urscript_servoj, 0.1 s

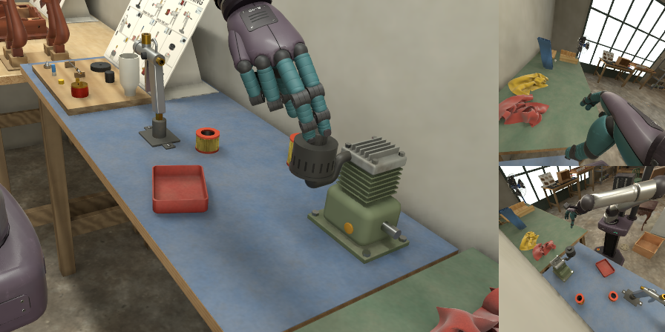R joints -64 51 -102 109 4 58 92, 415 -189 283, 22 -34 -92, -50 -85 19, 85, tips 15 -2 124, 24 98 125, 6 97 125, -10 40 66, -22 39 60. Torso joints 647. Camera 11 -554 507, 59 65 -48, 77 -63 8
servoj([-1.1107, 0.8863, -1.7825, 1.8981, 0.0614, 1.0129, 1.6100])
rq_move(31)
set_thumb([0.015, -0.002, 0.124])
set_index([0.024, 0.098, 0.125])
set_middle([0.006, 0.097, 0.125])
set_ring([-0.010, 0.040, 0.066])
set_little([-0.022, 0.039, 0.060])
set_torso([0.647])

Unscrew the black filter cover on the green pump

servoj([-1.0610, 0.7907, -1.6652, 1.7699, 0.0632, 1.0623, 1.4782])
rq_move(33)
set_thumb([0.015, 0.000, 0.125])
set_index([0.024, 0.095, 0.125])
set_middle([0.007, 0.096, 0.125])
set_little([-0.021, 0.039, 0.060])
